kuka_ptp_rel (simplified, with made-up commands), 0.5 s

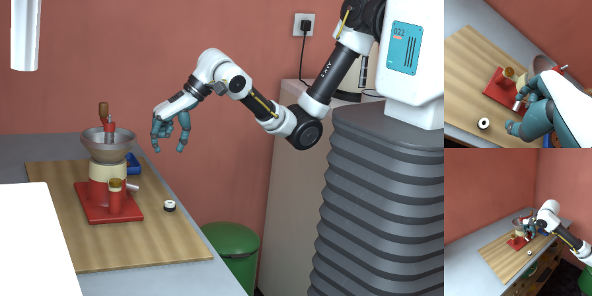R joints 13 15 115 3 -91 19, 475 -319 175, 1 -1 -100, 96 -28 1, 23, tips 15 20 124, 15 73 125, 6 43 74, -10 40 66, -21 39 59. Torso joints 397. Base. Camera 1273 969 714, -56 -76 -33, -82 57 8

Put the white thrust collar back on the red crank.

PTP_REL {A1 -7.13, A2 -1.59, A3 -9.31, A4 1.29, A5 16.60, A6 -5.29}
GRIP(23.2)
